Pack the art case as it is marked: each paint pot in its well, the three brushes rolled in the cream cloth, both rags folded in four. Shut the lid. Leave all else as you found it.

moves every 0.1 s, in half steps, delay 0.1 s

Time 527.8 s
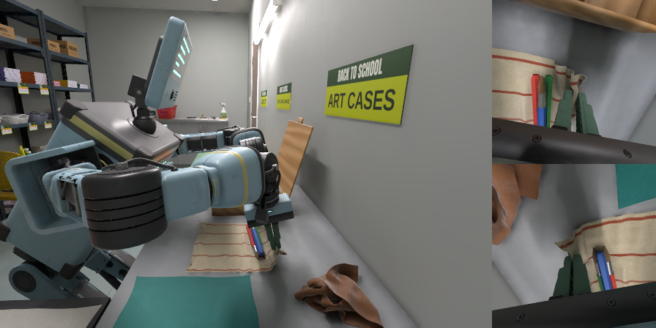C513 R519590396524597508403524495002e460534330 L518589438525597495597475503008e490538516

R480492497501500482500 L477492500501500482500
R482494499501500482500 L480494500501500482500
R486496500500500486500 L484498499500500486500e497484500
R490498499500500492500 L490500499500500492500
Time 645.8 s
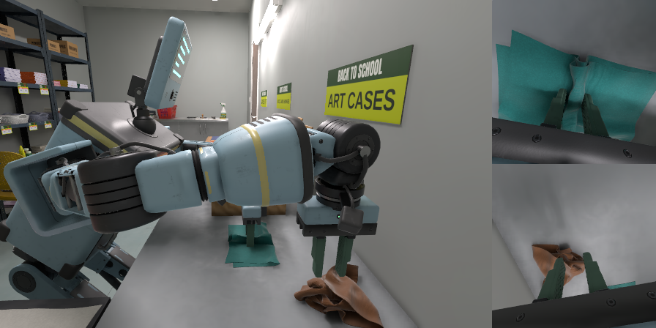C513 R534569344499600505400500493029e459529331 L504600416500600499493501600022e487549491

L501510501503500500493
hold
hold
hold
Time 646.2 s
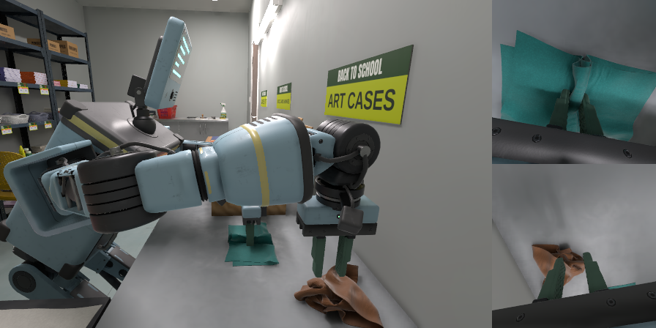C513 R534569344499600505400500493029e459529331 L504600416501600500493500600016e487549491

L499510501500500500492
L499510501500500500492
L500508503501500501494
L501510501501500501494
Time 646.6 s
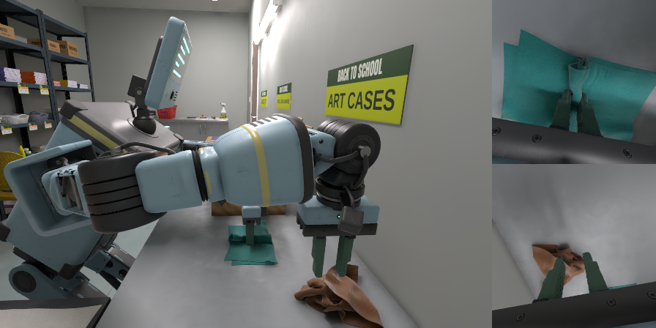C513 R534569344499600505400500493029e459529331 L504600416501600499493501600011e487549492

L500510500500500500495
hold
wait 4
L500500500
hold
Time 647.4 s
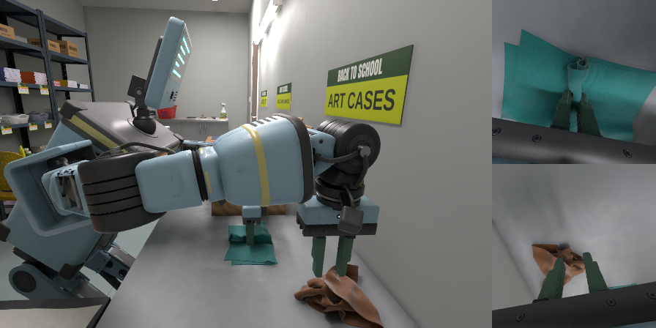C513 R534569344499600505400500493029e459529331 L504600416501600499493501600011e487549492

L499494501501502501500
L499484501
L500476500
L499474501
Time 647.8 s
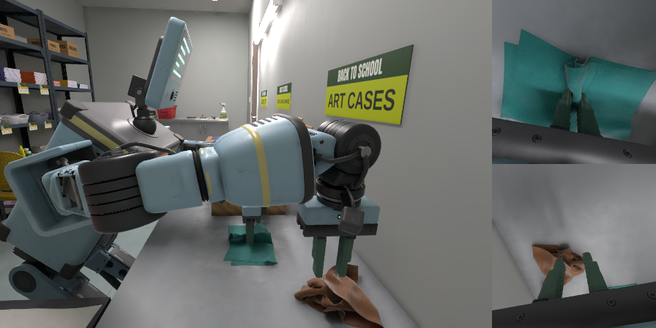C513 R534569344499600505400500493029e459529331 L504598417500600500494500600011e487548491

L497472503
L497468503
L496464504501500501500
L494462506
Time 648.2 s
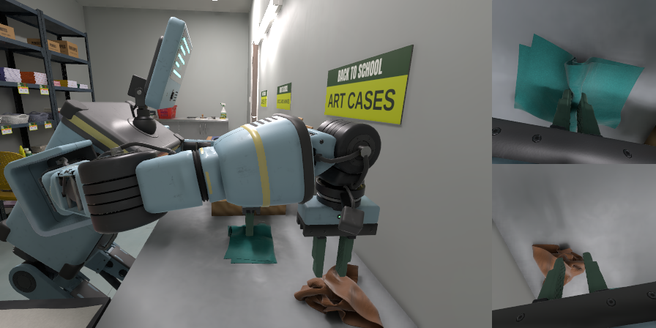C513 R534569344499600505400500493029e459529331 L504591417500600500494500600011e487545492

L494460506
L494460506
L492462509
L490462513e500470514
